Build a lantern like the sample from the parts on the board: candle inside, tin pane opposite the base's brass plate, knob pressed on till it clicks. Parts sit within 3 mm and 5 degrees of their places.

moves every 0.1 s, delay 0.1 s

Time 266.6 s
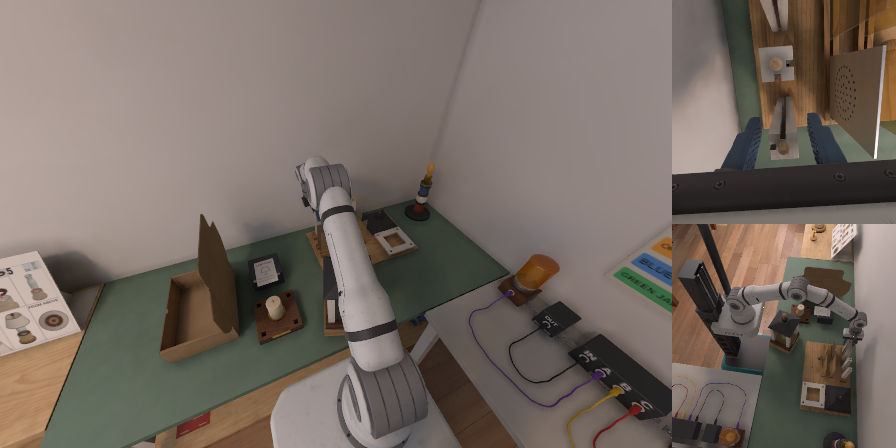C542 R478667446513599506540500408046e494572360

hold
R500499500500500500460
R500500500500500500460
R500500500500500500460
R501499499500500500464
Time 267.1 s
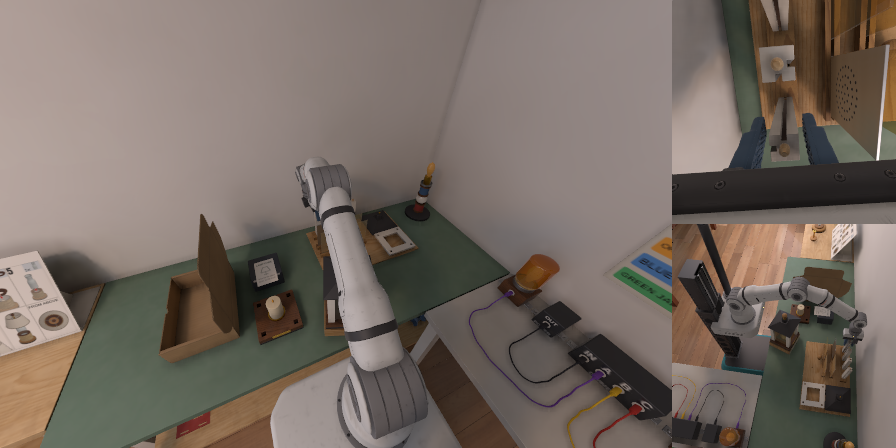C542 R478668446513599506540500408032e494572360

hold
R500500500
hold
hold
hold
R500493500
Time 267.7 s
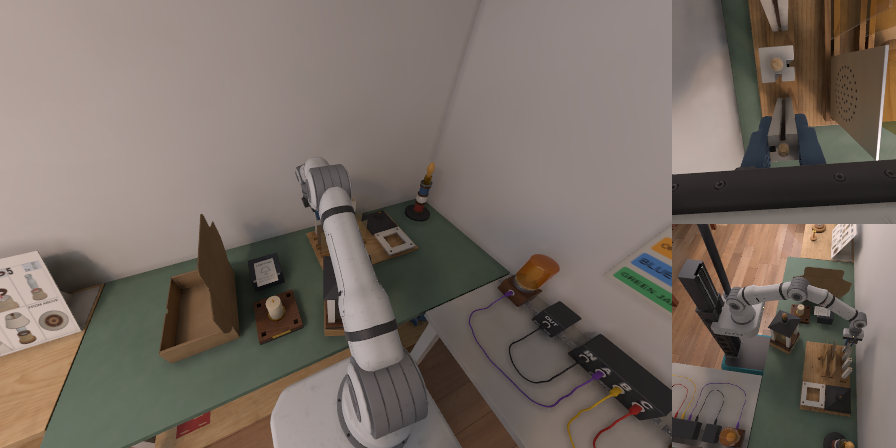C542 R478668446514599506540500408022e494572360

R500485500
R500479500
R501476499
R500467499
R500456498
